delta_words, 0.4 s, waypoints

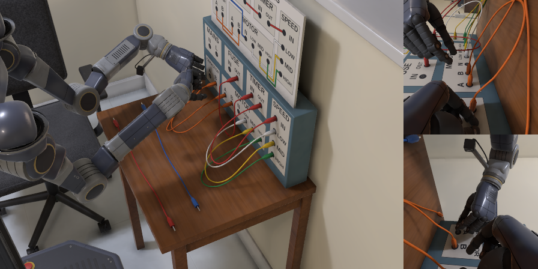R -38 1003 1259, 67 60 44, -41 -21 89, 11, tips 15 28 125, 16 65 125, 6 44 74, -10 40 66, -21 39 59. L -35 1045 1391, 74 64 20, -42 21 88, 0, tips 13 -40 125, 17 -52 125, 6 -44 74, -10 -40 66, -21 -39 59. Base. Camera 1120, -2 69 73, 100 3 0

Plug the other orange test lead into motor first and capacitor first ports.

R right 0 close 1t500500500i500500499m500500500r500500500l500500500 L left 20 down 1 away 6 tipaway 1 ccw 3 tipleft 1 open 8t502511500i498488500m500500500r500500500l500500500 B500500500
